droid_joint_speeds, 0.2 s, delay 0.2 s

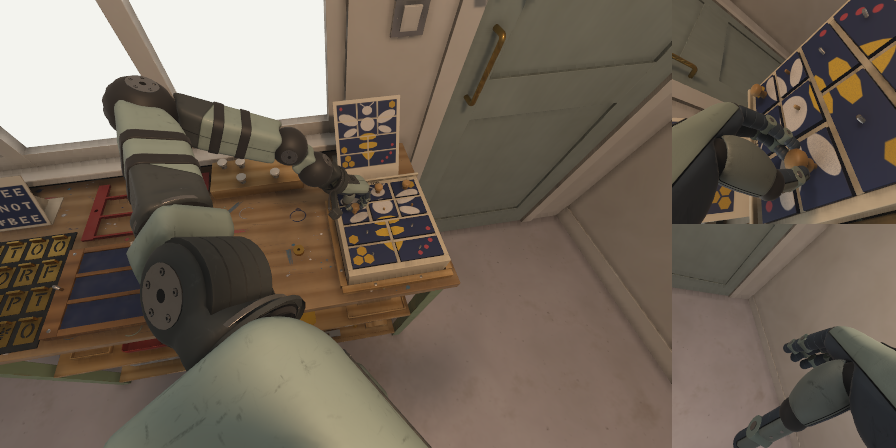R joints 153 -12 -60 123 -57 -9 -17, 429 -356 359, 0 0 -100, 100 0 0, 81, tips 13 -10 103, 18 89 104, 3 90 105, -11 90 102. L joints 130 79 23 122 26 19 -78, 427 327 113, 0 0 -100, -97 26 0, 15, tips 12 -26 104, 20 -53 105, 5 -54 105, -8 -36 47. Torso joints 798. Base. Head 47 58. Camera 100 52 716, 36 38 -85, 73 -69 0

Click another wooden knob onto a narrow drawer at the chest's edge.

[0.00, 0.00, 0.00, 0.00, 0.00, 0.00, 0.00, 0.00, 0.000, 0.000, 0.000, 0.000, 0.000, 0.000, 0.000, 0.000, 0.000, 0.000, 0.000, 0.000, -0.08, -0.04, -0.02, -0.03, -0.11, 0.01, -0.03, 1.00, 0.000, 0.000, 0.000, 0.000, 0.000, 0.000, 0.000, 0.000, 0.000, 0.000, 0.000, 0.000, 0.000, 0.000, 0.000, 0.00, 0.00, 0.00]
